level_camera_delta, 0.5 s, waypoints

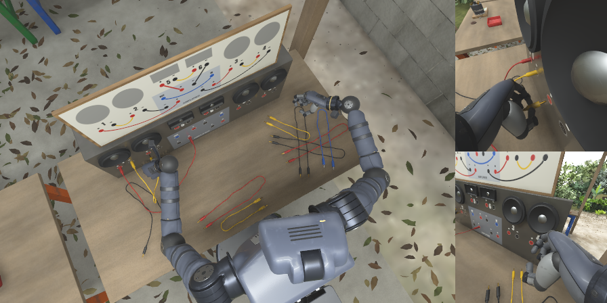R 305 1151 542, -57 81 -14, -62 -31 72, 11, tips 17 29 106, 18 65 108, 6 43 74, -10 40 66, -22 40 59. L -343 1244 324, -7 86 50, 86 -20 48, 0, tips 18 -36 106, 19 -56 109, 7 -45 62, -10 -42 56, -22 -42 51. Base. Camera 1355, 0 96 29, 100 0 0

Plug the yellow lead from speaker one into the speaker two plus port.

R500500500500500500499t500500501i499500500m500501501r500500500l500499501 L494497511503500502500t503477484i506524480m500500500r500499499l501500500 B500500500
